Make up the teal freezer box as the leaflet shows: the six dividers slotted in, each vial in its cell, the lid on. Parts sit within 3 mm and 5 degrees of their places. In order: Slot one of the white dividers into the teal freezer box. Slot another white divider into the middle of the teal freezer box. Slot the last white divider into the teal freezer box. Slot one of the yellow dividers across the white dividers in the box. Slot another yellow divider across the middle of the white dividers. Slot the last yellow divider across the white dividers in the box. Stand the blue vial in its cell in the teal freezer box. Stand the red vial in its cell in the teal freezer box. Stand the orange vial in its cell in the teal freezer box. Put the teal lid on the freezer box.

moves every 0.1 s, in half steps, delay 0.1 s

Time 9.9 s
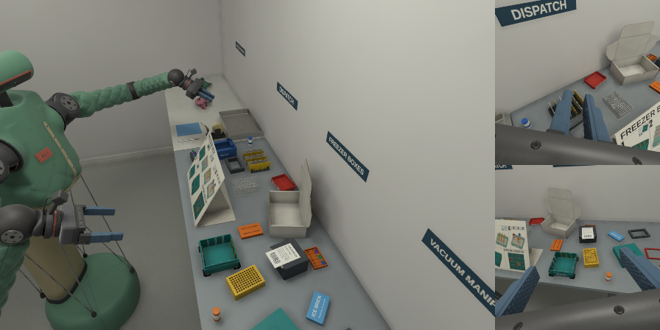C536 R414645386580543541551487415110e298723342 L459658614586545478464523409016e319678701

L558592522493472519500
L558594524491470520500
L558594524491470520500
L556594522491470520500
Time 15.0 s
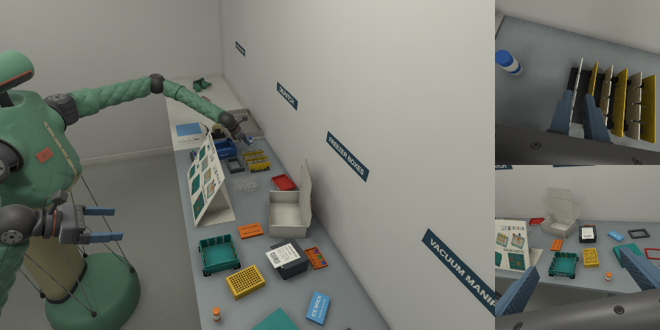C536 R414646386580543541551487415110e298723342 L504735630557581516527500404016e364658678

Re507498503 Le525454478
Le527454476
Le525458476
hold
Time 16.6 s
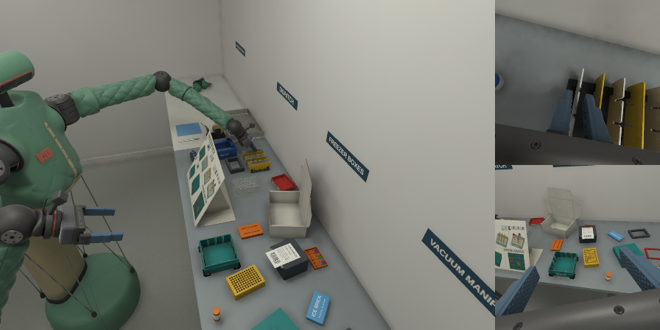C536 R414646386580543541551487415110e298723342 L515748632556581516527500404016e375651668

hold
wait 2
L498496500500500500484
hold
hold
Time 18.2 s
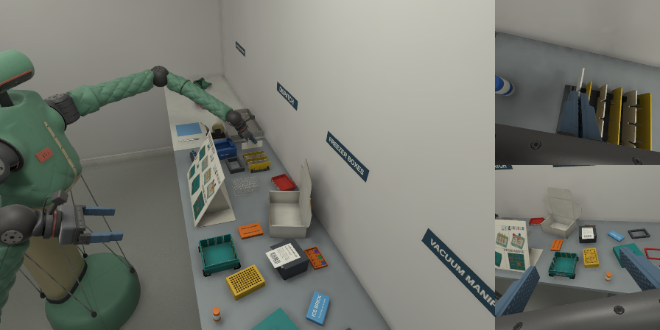C536 R414646386580543541551487415110e298723342 L514731630557581514523500403001e372643671

L482426406500526500500e512470484
L485442395500528500500
L485446393500530500500
L484452389500532500500
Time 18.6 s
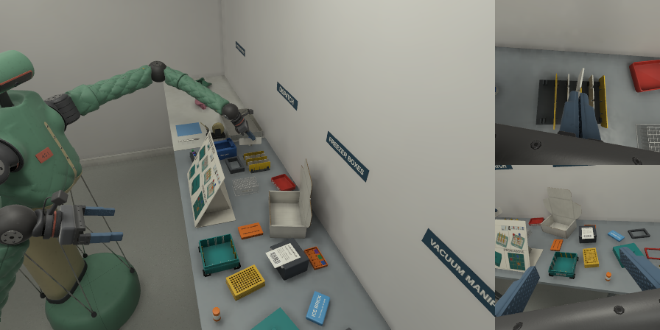C536 R414646386580543541551487415110e298723342 L511716612559581504506500400001e372637670

L486456389498534500500e531486465
L488462385498538500500e535486461
L488464385500538500500
L487466383500540500500
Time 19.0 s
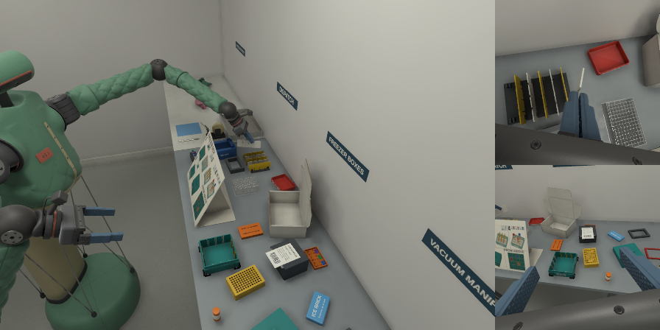C536 R414646386580543541551487415110e298723342 L509708588558581489482500402001e375633666

L489466382500540500500
L490470384500540500500e545500445
L489472380498540500500e544502443
L489474382498538500500e548510439
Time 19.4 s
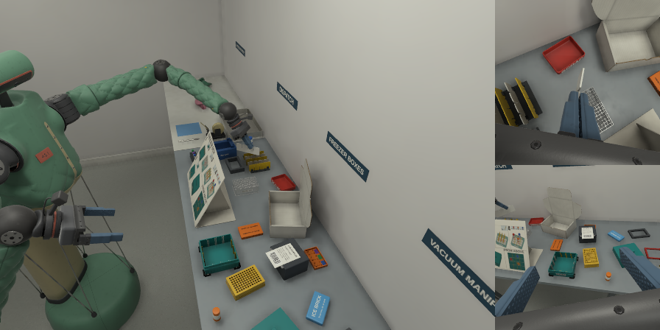C536 R414646386580543541551487415110e298723342 L507701563552581474455500411001e382632658

L487476383498540500500e551518434
L487480383500540500500e549516430
L488480385500538500500
L485482381500536500500
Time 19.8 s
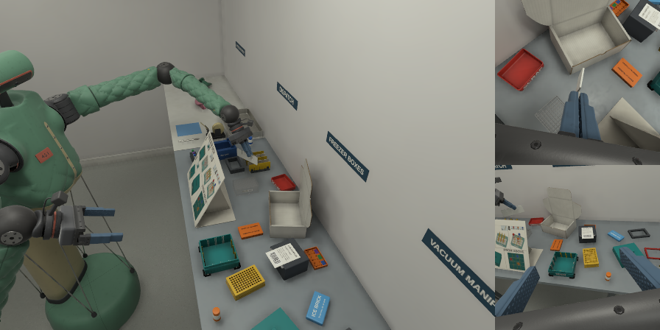C536 R414646386580543541551487415110e298723342 L505697539543581460432500427001e390632648

L485484383498536500500
L483488383498534500500
L482490387498532498500e544522413
L480492386500530498500e542522409
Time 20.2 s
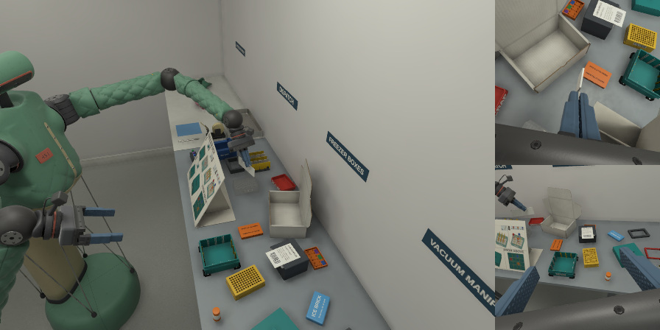C536 R414646386580543541551487415110e298723342 L502694514530581450415499447001e398636633

L477494384500528500500e539526406
L474502389500524500500e537530406
L470506387498520500500e533526404
L467510394498514500500
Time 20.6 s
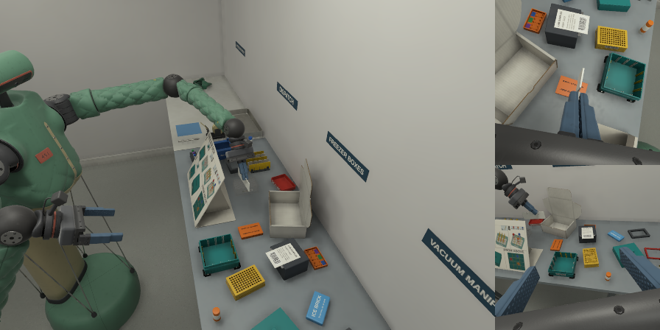C536 R414646386580543541551487415110e298723342 L498694489520581445406500465001e405639617

L461516394500508500500
L457520395500504498500
L452528402
L447538409
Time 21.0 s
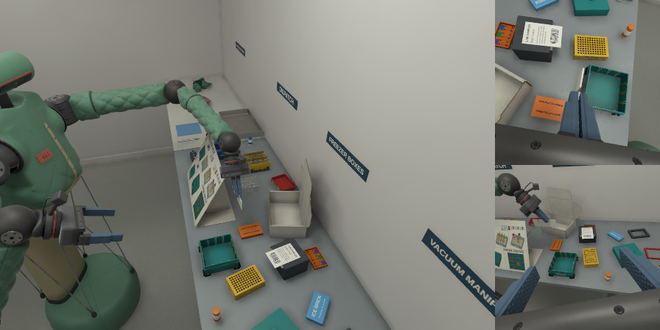C536 R414646386580543541551487415110e298722342 L491698466516581444404500472001e410640602

L443544415
L438552422
L433560429e509520434
L435570441
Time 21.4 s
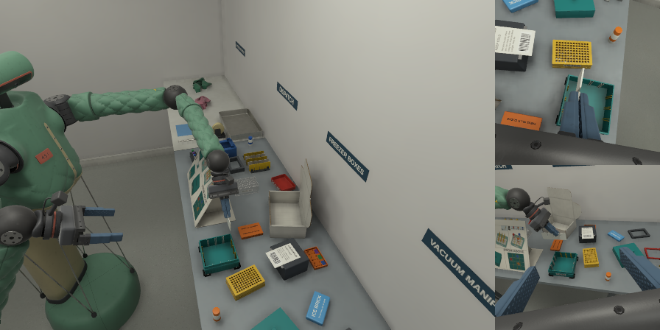C536 R414646386580543541551487415110e299722342 L480708448516581444404500472001e412642590

L438576450
L451582467
L463578479
L481560493
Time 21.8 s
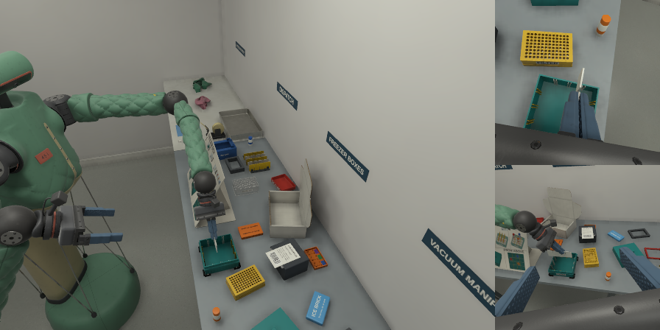C536 R414646386580543541551487415110e299722342 L468724436516581444404500472001e413646582

L490540497
L496518501
L496504503
hold
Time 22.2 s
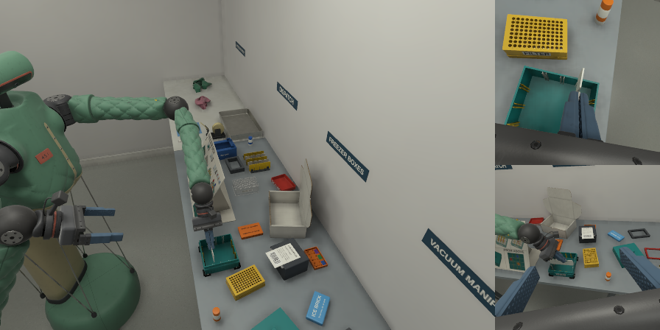C536 R414646386580543541551487415110e299722342 L465734435516581444404500472001e413651580

hold
hold
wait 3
L496494503
hold
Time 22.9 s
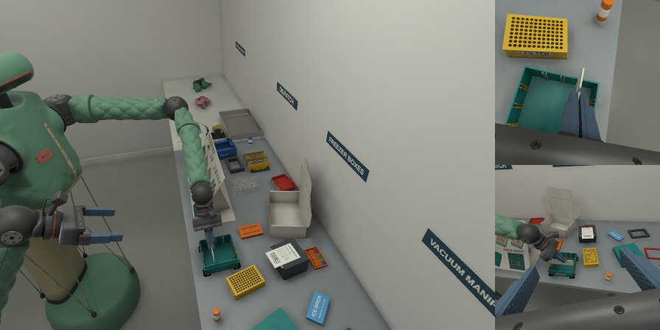C536 R414646386580543541551487415110e299722342 L465734435516581444404500472001e413651580

hold
hold
L495506505
L491514505500502500500
L491520505
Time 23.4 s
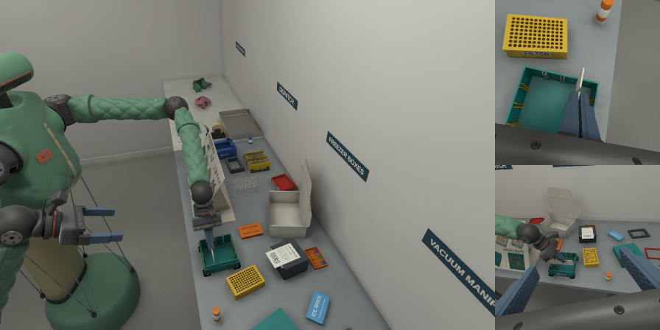C536 R414646386580543541551487415110e299722342 L465735435516581444404500472001e413651580

L495520505
L496524503
L498528502
L498532502
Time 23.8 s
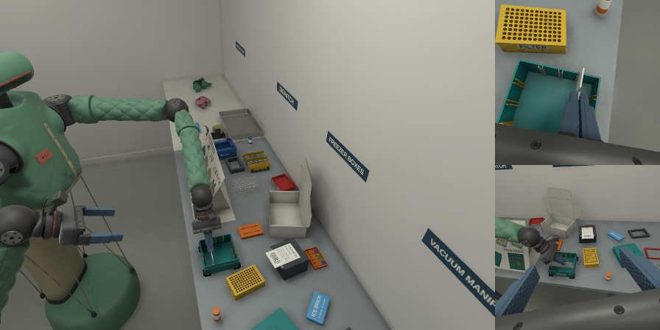C536 R414646386580543541551487415110e299722342 L464740436516581443404500473001e413655580

L498532502
L496528503e499530480
L496524503e499524480
L498512502
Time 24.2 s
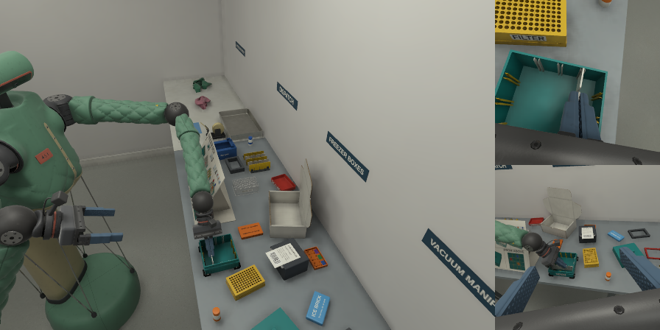C536 R414646386580543541551487415110e299722342 L464747436515581443404500473001e413659579

hold
hold
L498498502500500500515
hold
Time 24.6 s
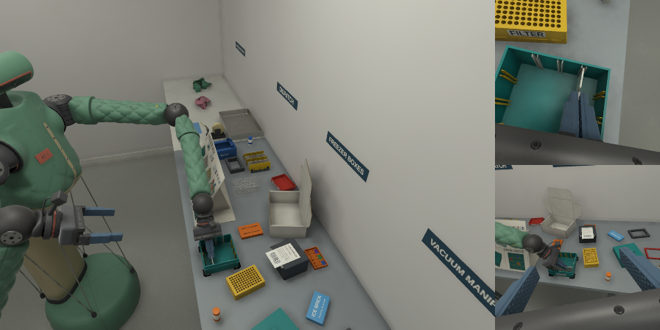C536 R414646386580543541551487415110e299722342 L464749436516581443404500473001e413659578

hold
hold
hold
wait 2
L496480503
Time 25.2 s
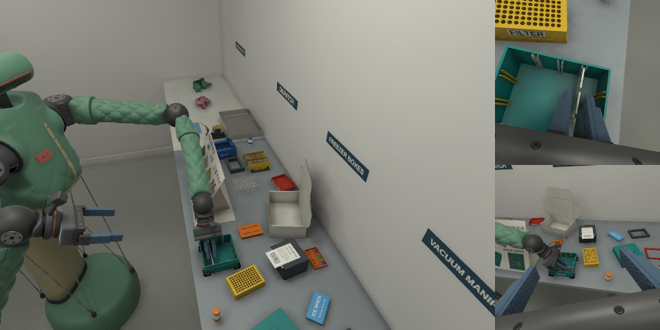C536 R414646386580543541551487415110e299722342 L464749436515581443404500473016e413659578

L499458504
L503430510500496500500
L508412517500490502500
L516398528500486502500
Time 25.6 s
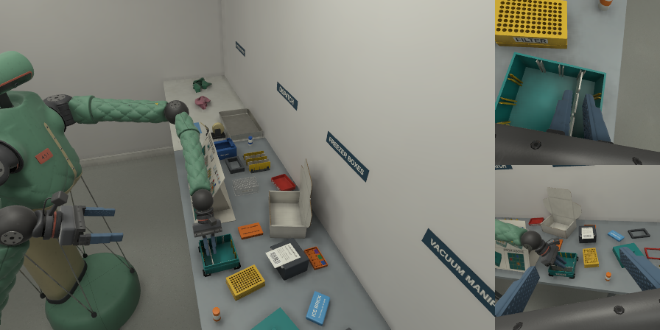C536 R414646386580543541551487415110e299722342 L465742436516581444404500472016e413655580

L524394541502482502500
L532396554502480502500e495440525
L533404560502480502500e494446527
L540410569502478502500e491450534
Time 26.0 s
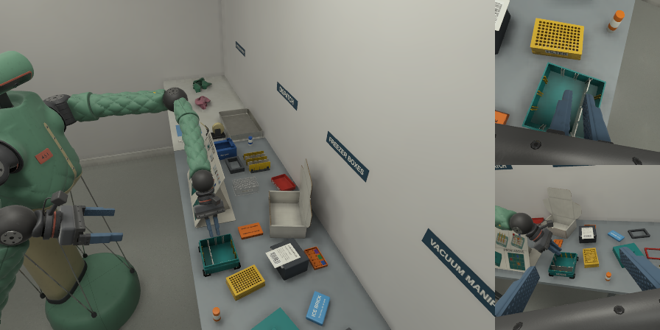C536 R414646386580543541551487415110e298722342 L470721444521582447408499461016e412641587

L541416575503476504500e490456532
L540422583501474504500e489460536
L539430587501472504500
L542440595503472504500
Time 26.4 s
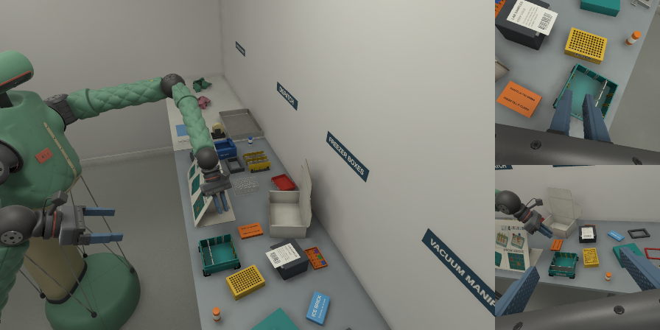C536 R414646386580543541551487415110e298722342 L478704459528583452416497446016e409628597

L540450599503472504500
L538462608503470504500
L536474614503468504500e484480543
L533486617503468504500e484482541
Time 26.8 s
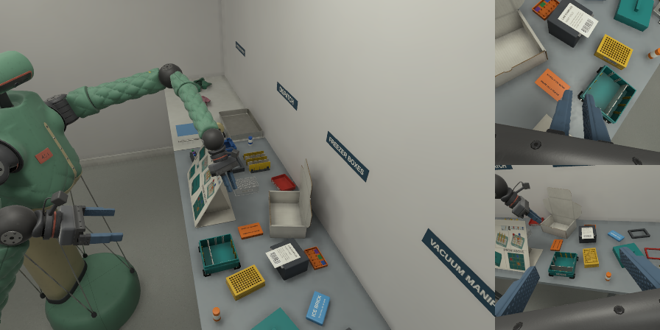C536 R414646386580543541551487415110e298722342 L487694479535584460429496429016e405621609

L531494617503468504500
L527508615503468504500
L525514616503468504500
L521522616505468503500e489508534
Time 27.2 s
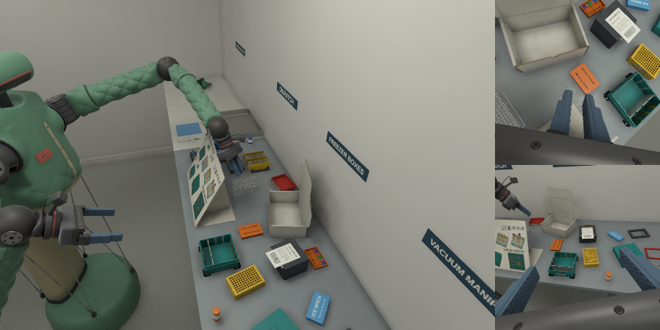C536 R414646386580543541551487415110e298723342 L494693503541586470448495415016e400617621

L519526619505468503500e487506534
L516530613503470504500e490512530
L514534613503470504500e490516530
L512536613503470504500e492520527
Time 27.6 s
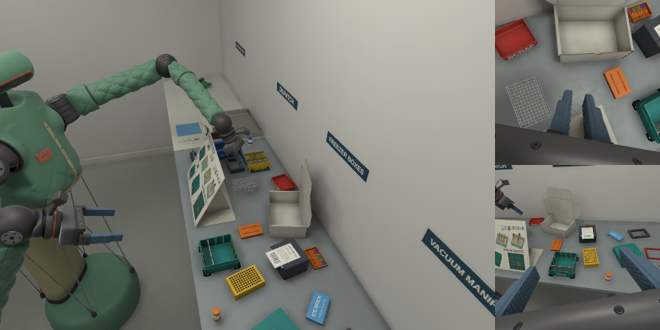C536 R414646386580543541551487415110e298723342 L499699527544588481468496405016e395617632

L512538613503470504500e492522527
L512540611503470504500e493524525
L512540609503472504500e495524521
L510540612502472502500e493526523
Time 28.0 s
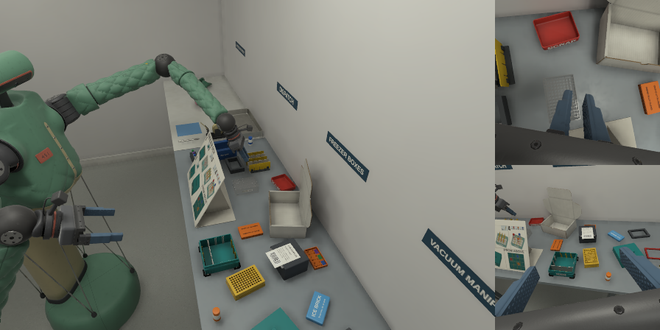C536 R414646386580543541551487415110e298723342 L501708550544589492490497401016e391619640

L510542614502474502500e493530523
L508542614503474504500e495530521
L510542610503476504500e495532519
L510540610502478502500
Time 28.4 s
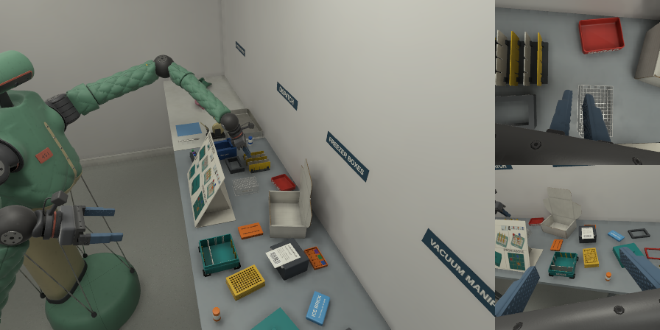C536 R414646386580543541551487415110e298723342 L504717573543590502509498400016e388623648

L510540610502482502500e490556530
L512536611500484502500e490558530
L510540610500486502500
L512532601502490500500
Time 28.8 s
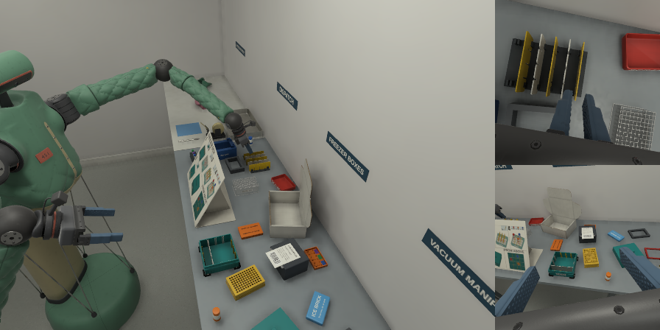C536 R414646386580543541551487415110e298723342 L507726596540591509523499403016e384631656

L512528587
L509522565500498500500
L506514542
L501504520
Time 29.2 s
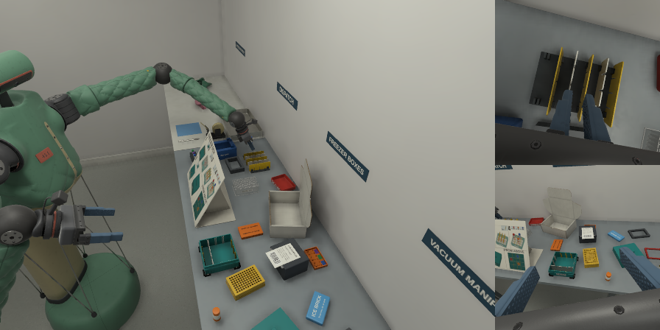C536 R414646386580543541551487415110e298723342 L510733614540591511527500404016e381637661

hold
hold
hold
hold
hold
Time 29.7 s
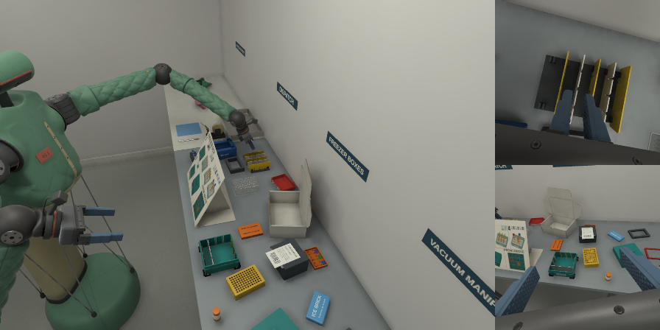C536 R414646386580543541551487415110e298723342 L510733616540591511527500404016e380638662

L498498500
hold
hold
L498498500
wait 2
L505508503
L515520506
L523536507
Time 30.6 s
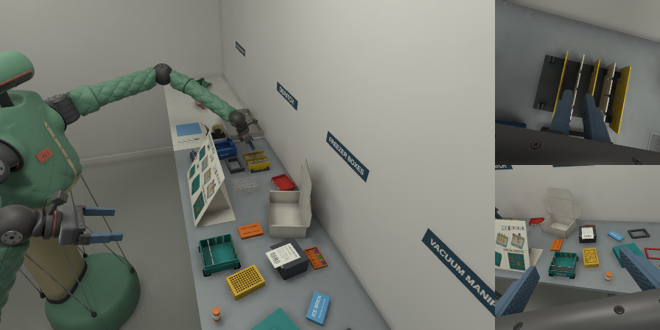C536 R414646386580543541551487415110e298723342 L511734616540591511527500404016e381638661

L529544508e535536459
L525546507e533534459
L517538506
L508530503
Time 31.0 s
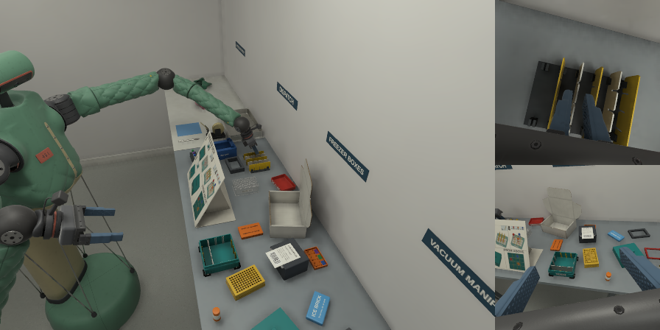C536 R414646386580543541551487415110e298723342 L516743617540591511527500404016e385643656

L503524504
L501512504
hold
hold
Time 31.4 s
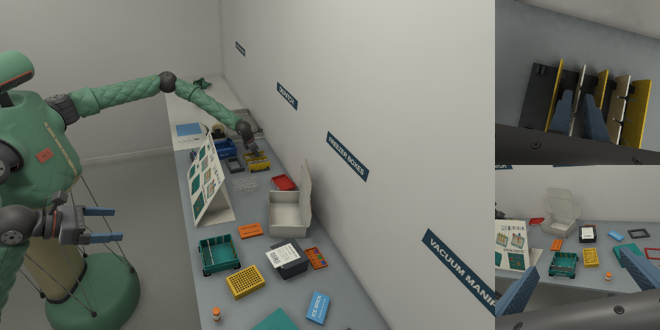C536 R414646386580543541551487415110e298723342 L518749618540591511527500404016e387647654

hold
L498496500500500500484
hold
hold
hold
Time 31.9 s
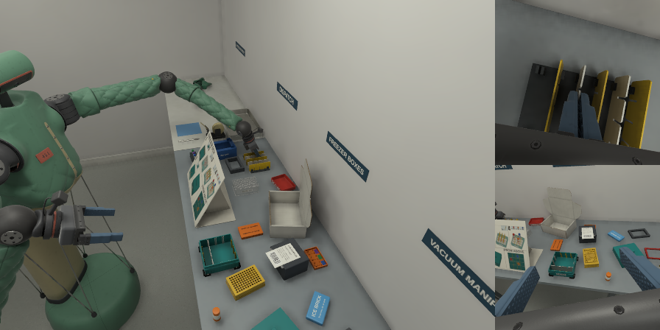C536 R414646386580543541551487415110e298723342 L518749618540591511527500404001e387647654

hold
hold
L496480503
L496458501
L498428500500502498500
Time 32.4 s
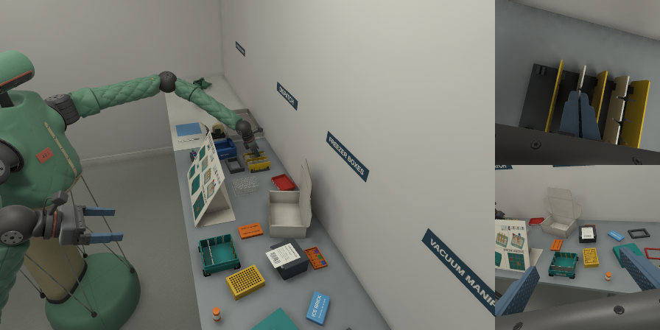C536 R414646386580543541551487415110e298723342 L518747618540591511527500404001e387646654

L495410495500504500500
L492398473500512500500e499462496
L486404447500518500500e505462489
L483414424500522500500e508464483
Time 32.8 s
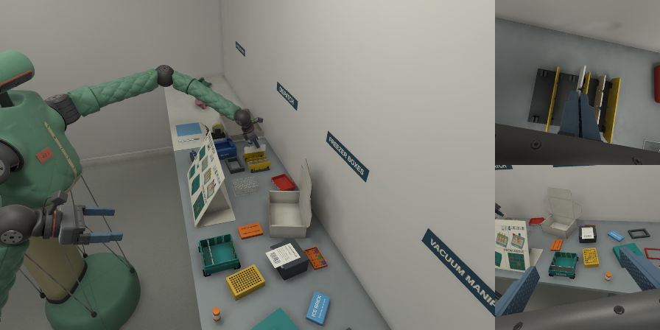C536 R414645386580543541551487415110e298723342 L517729614541591509521500402001e384639657

L481428408500524500500
L481438398500528500500
L483448393500532500500
L482454389500534500500
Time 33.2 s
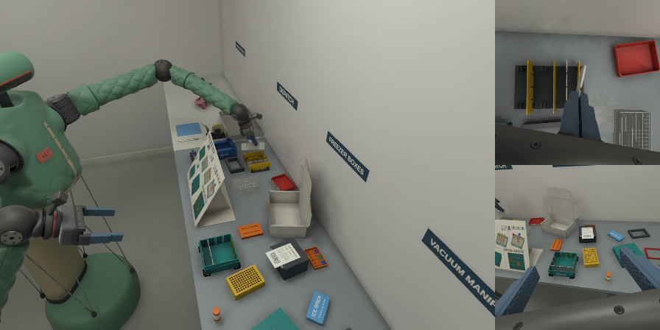C536 R414646386580543541551487415110e298723342 L514715594542591502503500400001e384631656

L482462389500534500500e532494455
L484464387500536500500e533494451
L483466383500538500500e537498446
L483472383498538500500e535502447
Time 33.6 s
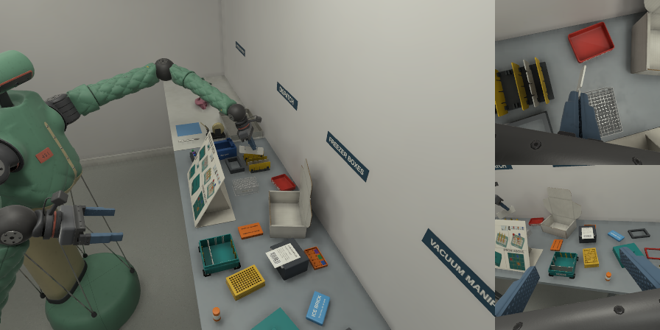C536 R414646386580543541551487415110e298723342 L511707571541591492478501402001e387627650

L485474383498538500500
L486478387500538500500
L486480385500540500500
L483484381500540500500
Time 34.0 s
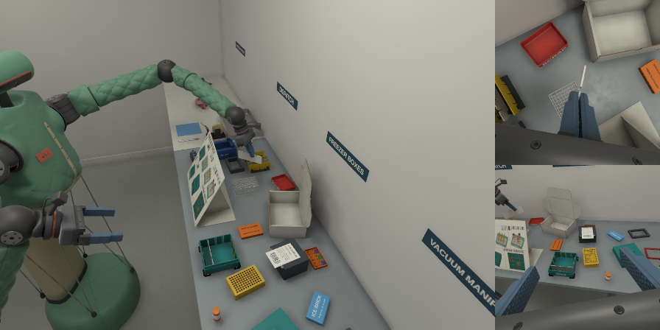C536 R414646386580543541551487415110e298723342 L508703546537591481452501412001e393627641

L483484381498540500500e540518426
L481488381498538500500
L481490381500538500500
L480494386500536500500
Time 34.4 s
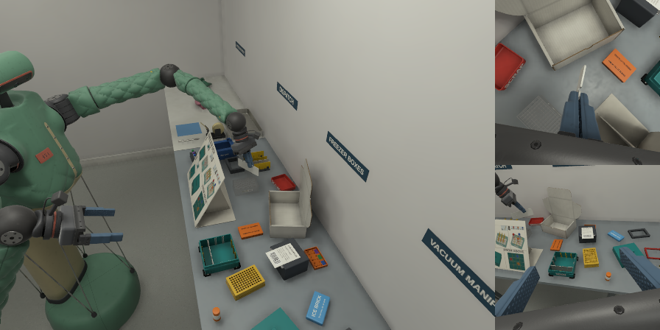C536 R414646386580543541551487415110e298723342 L505701521529591471430500429001e399628628

L480494386500536500500
L476500386498534500500
L474504387498532500500e531528407
L470506389500530500500
